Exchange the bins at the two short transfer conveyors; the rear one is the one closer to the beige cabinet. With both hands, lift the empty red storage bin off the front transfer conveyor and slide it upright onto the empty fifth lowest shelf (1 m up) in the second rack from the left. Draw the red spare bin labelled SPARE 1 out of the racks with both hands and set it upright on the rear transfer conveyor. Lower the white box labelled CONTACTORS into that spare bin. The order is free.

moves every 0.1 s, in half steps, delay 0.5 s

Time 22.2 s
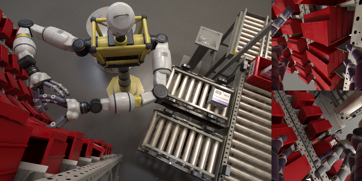C569 R356790336554539425582454534201t530383735i529617735m471617735r471383735e267789504 L358758305403488479522486403202t529616734i529383735m471383734r471616735e552785353

R554480493503488495500 L548422538489526496500e513388543
R559480489503486495500 L558424541487528495500e512406541
R564478483503486495500 L568430542487530495500e514426537
R564480478504488493500 L577444542489532494500e517442532
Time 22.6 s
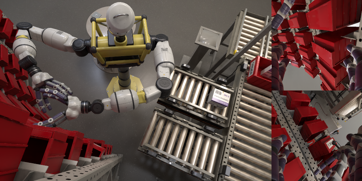C569 R364787336558538428579452538201t530383735i529617735m471617735r471383735e265789497 L362745311401487492510482402202t529616734i529383735m471383734r471616735e557763357

R560480474504488493500 L591462538490532492500
R558478468504488493500 L600478534490530492500
R554480464504490493500 L604502523493526492500e544488511
R549482461504492493500 L604520518496522491500e546492507
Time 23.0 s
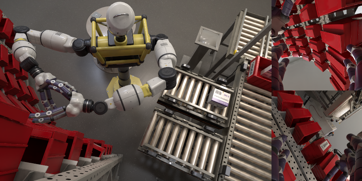C569 R376783335565538434574448543201t530383735i529617735m471617735r471383735e262789485 L372728321401488512491474404202t529616734i529383735m471383734r471616735e560741365

R539484462503494495500 L600534509499518490500e553502504
R533484461502496496500 L599544502503514490500e554508502
R531484460504498497500 L598554492504510489500e554510502
R528484458504500497500 L595560486506508489500e555512503
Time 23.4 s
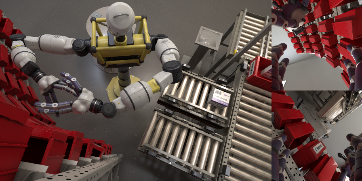C569 R389778330572537441568444547201t530383735i529617735m471617735r471383735e260790465 L391720330406495532471468410202t529616734i529383735m471383734r471616735e567731370

R525482459504502497500 L590562481508504489500
R523482462504504497500 L587566475509502487500
R521480461504504497500 L584566466512498486500
R519478460504506497500 L581564460514496487500e545512509
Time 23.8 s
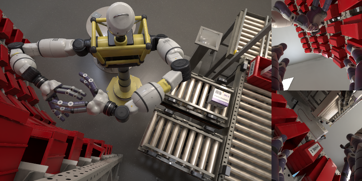C569 R398775322576537446563440548201t530383735i529617735m471617735r471383735e261792445 L413726333409501542459471413202t529616734i529383735m471383734r471616735e581730372

R518474459504508497500 L581562453517490486500e544508511
R519472460503508499500 L576556448519488486500e542508511
R521470461503510499500 L572552439524484486500e537506511
R521468461503512499500 L568546430526480487500e532502513
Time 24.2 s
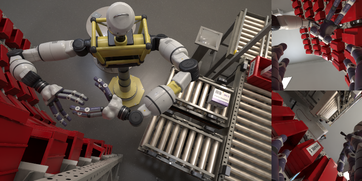C569 R404771313576537447563437546201t530383735i529617735m471617735r471383735e264793429 L433739329410505543457479412202t529616734i529383735m471383734r471616735e595733373

R523464467501512498500e524482447 L560534428526478487500e526498514
R523462471500512500500e524478452 L550520429525478488500e518494512
R520460472502514501500e527476451 L539508428525476488500e511486513
R521462475502514501500 L533502427526474489500e504480514
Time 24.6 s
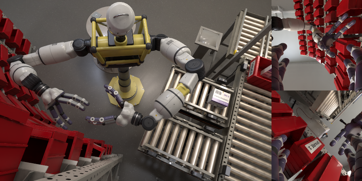C569 R408766304575539446564434541201t530383735i529617735m471617735r471383735e268794416 L451752319408508537462496407202t529616734i529383735m471383734r471616735e607736376

R522464480500512500500 L528492429524474493500e502482513
R519466486500512500500 L519486435522476494500e508496507
R516472488500510500500 L511484447517480493500e508498507
R514476492500508500500 L509484459512484495500e502490508
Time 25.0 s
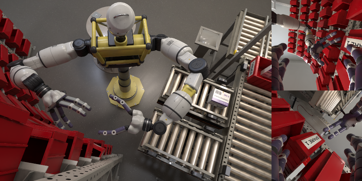C569 R413758296570540441566433534201t530383735i529617735m471617735r471383735e274790403 L464760303404510525477518404202t529616734i529383735m471383734r471616735e612736378

L504488477505488498500
R503496499
R498500499
hold
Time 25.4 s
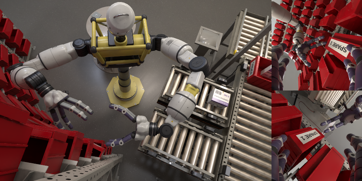C569 R417751291564542436570433526201t530383735i529617735m471617735r471383735e280785393 L470759288401512510495538408202t529616734i529383735m471383734r471616735e613734380

hold
R502502496499502502500 L499504497496500503500
R502504488498504504500 L495510493492500502500
R501506473497502505500 L488512480494500503500
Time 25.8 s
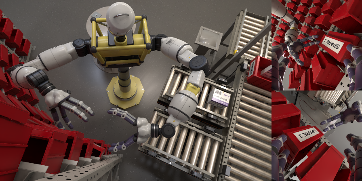C569 R418747290562542434571433523201t530383735i529617735m471617735r471383735e283782390 L471757282401514504503544410202t529616734i529383735m471383734r471616735e613733380

R495504463 L480504471496500503500
R493502451 L467502464
R500502445 L456502464
R512502454 L456500476499500502500
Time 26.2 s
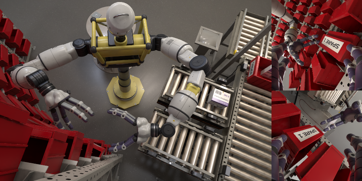C569 R418748290561542433571433523201t530383735i529617735m471617735r471383735e283783390 L471757282401513503503542409202t529616734i529383735m471383734r471616735e613733380

R521500470497500496500 L464500491501502503500e469508485
R522498489495498493500 L474498506502504505500e479508488
R519500499494494490500 L476498514501508507500
R510502510496490491500t500505502r500505503 L475500529502506505500
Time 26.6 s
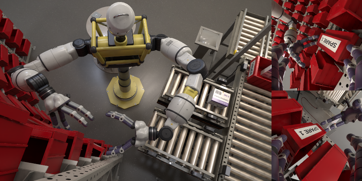C569 R418748282560543432573436524201t530383735i529617735m471617735r471383735e285783386 L467758276401512503502539408202t529616734i529383735m471383734r471616735e608737376

R502502522498486492500t500509503r500509504 L470500547503502504500t500494503r500494502
R494500531498482492500t500511504r500512505 L465498560503498504500t500492504r500493503
R489500528499480490500t500513504r500514505 L460498560503496504500t500490504r500491503
R486502522500478491500t500514505r500515505 L458498557500496504500t500489504r500489504e523488517
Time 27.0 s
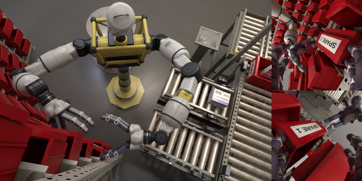C569 R420748275561542433572435524201t529378733i529617735m471617735r471377732e288784382 L460758273401511504500539408202t529621733i529383735m471383734r471621733e601739372

R485502519500476491500t500514505r500515505 L458498557500498504500t500488505r500488505e517492514
R486502522500476491500t501514505r500514505 L457494558500498504500t500487505r500488505e514498508
R488502521499476490500t501514505r500514505 L456494556500498504500t500487505r500487505e514504503
R490504522499476490500t501514505r500514506 L456498556499500506500t500487505r500487505e513512498
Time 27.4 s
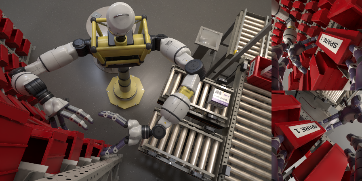C569 R418748279564541435570435529201t529376732i529617735m471617735r471376732e286785385 L457759279401511499506539408202t530623732i529383735m471383734r471623732e607735376

R495508525499478490500t500514505r500514505 L458502557497502505500t500486505r500486505e513522493
R506516531500482488500r500514505 L468510555497506505500
R517522536t500514505r500514505 L480514553t499487504r500486505
R519514536499490493500r500514505 L489514544499514506500t499487504
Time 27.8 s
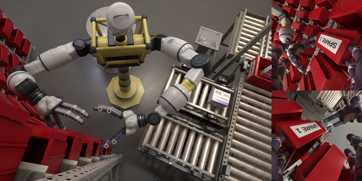C569 R412748284570542443567435535201t529380733i529617735m471617735r471380733e282788390 L451759288402511486517540410202t530621733i529383735m471383734r471621733e615730383

R514508528500494496500r500514505 L495508534500512504500r500488504
R504502518499496497500 L501502523501508503500
R492500510498496499500e492498514 L506498510501506503500
R488500493497498501500 L509492487506506501500t499495501r500495502
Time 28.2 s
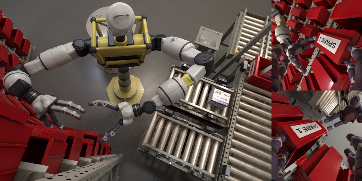C569 R408750289575542449564435541201t530382734i529617735m471617735r471382734e278790395 L446761297404512476527539412202t530618734i529383735m471383734r471618734e621731387

R489504478496500503500t500504501r500503501 L510486465513508500500t499499500r500498500
R495512463493502505500t500499500r500497499 L502478446522508498500t500505498r500505498
R501514448489506508500t500494498r500491497 L494472433527504497500t501509497r500509497e407422508
R505514446488510509500t500491497r500490496 L490468426526502494500t501508497r500509497e397430505
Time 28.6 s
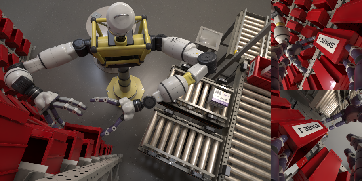C569 R407753295574543448566436541201t530389737i529617735m471617735r471390737e276790400 L448762304405513473530538413201t529610737i529383735m471383734r471610737e627733389

R505512450490510510500t500491497r500492497 L491470429523500495500e403452497
R505510453491510509500 L492472432523498495500e423480483
R504510455489512508500 L491474433523498496500t500501500e445506472
R503510456489512508500 L490478435520496497500e456522464
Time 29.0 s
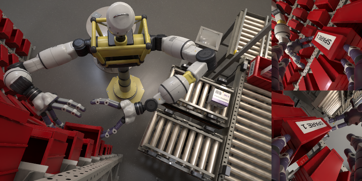C569 R405754291572544446568440542196t530394738i529617735m471617735r471394739e276790398 L450760297404515478527547416199t529608737i529383735m471383734r471608737e620725390

R504510459492510507500 L490482440517498498500e462534461
R505508462492508507500 L490482444516498500500e458530464
R505506466493508505500 L490486451514498499500e460528469
R503502481495506502500 L492492473507496499500
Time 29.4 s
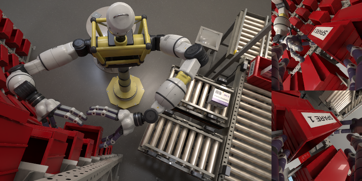C569 R406757279566545440574448542201t530384735i529617735m471617735r471384735e280789392 L448754283404523485526562426202t530616734i529383735m471383734r471616735e599715388

L497496489
R501496503497502501500
R501498503 L500500500
L500500500
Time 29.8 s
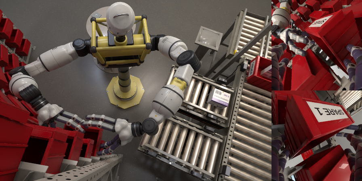C569 R407759269559545433580455540201t530383735i529617735m471617735r471384735e283789388 L446750270405528489528572437202t530617734i529383735m471383734r471616734e588720380

hold
hold
hold
R498498499 L500498500
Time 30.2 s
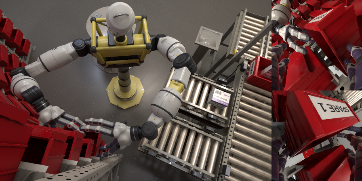C569 R407759267557544431581457539201t530383735i529617735m471617735r471384735e284789387 L445749266405529489529574440202t530617734i529383735m471383734r471616734e584723377

hold
hold
hold
hold
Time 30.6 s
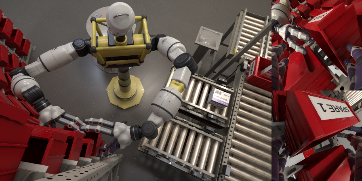C569 R407759267557544430581457539201t530383735i529617735m471617735r471384735e284789387 L445749266405528488529574440202t530617734i529383735m471383734r471616734e585722378

R510500503501498498500 L490500506501502503500
R520500504499496497500 L479500509
R522502501499496497500 L476504507502504505500
R519500499498494495500 L477502504501506510500
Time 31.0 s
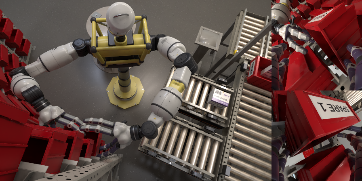C569 R407759267557544430581457539201t530383735i529617735m471617735r471384735e284789387 L445748266405528488529574439202t530617734i529383735m471383734r471616734e585722378

R520496502498492495500t500504501 L480500507499508511500
R521492507496492495500t500508503r500507503 L479496514498510512500r500496502
R522484521t500511504r500510504 L482486529498512512500t500495502r500494503
R521476537496494495500t500515506r500514506 L489478544498512512500t500493503r500491504
R524476552t499518507r500517507 L495474559500512513500t500490504r500488505
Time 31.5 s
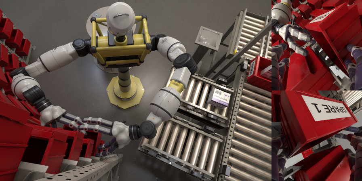C569 R410759267558543431581456540201t530380733i529617735m471617735r471380733e285789386 L443748267404527489528575440202t530618734i529383735m471383734r471619733e585723377

R527480563496494498500t499519507r500518507 L498482567500512513500t500489505r500486506
R529490568t499520507r500519507e485494524 L499490572500516516500t500487505r500484506e548516504
R530496571497494496500t499521507r500519507 L501494578500518516500t499487505r500484506e552524501
R530498578t500522507r500520507 L499496586500518516500t499486505r500483506e558530498
